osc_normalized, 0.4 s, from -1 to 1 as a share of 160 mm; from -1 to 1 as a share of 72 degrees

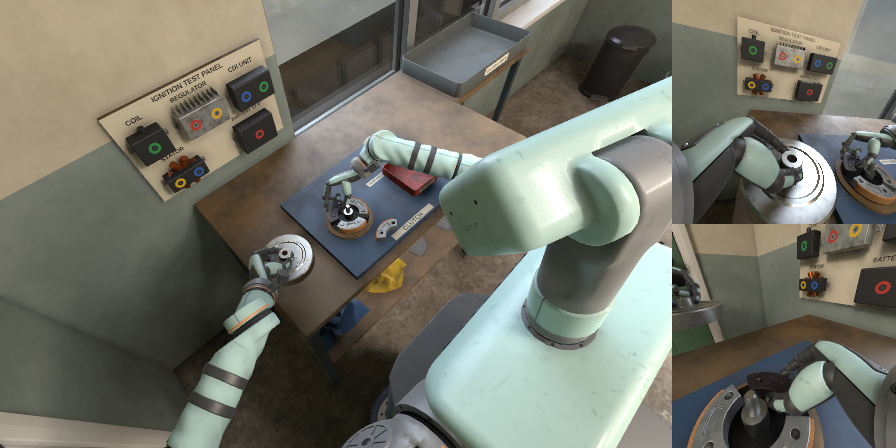R 572 -92 804, -39 62 -68, 85 53 0, 12, tips 13 22 104, 13 56 105, 6 37 61. L 506 110 893, 12 -81 -57, -99 -15 0, 12, tips 13 -22 104, 12 -55 105, 6 -38 53. Base. Camera 124 232 1529, 46 -33 -82, -68 -73 -9

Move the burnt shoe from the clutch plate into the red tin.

[0.000, -0.002, 0.058, 0.000, 0.000, 0.000, 1.00, 0.002, -0.024, 0.011, -0.001, 0.025, 0.009, 0.000, 0.001, -0.017, 0.000, 0.000, 0.000, 0.000, 0.000, 0.000, 1.00, 0.000, 0.000, 0.000, 0.000, 0.000, 0.000, 0.000, 0.000, 0.000, 0.000, 0.000, 0.000]
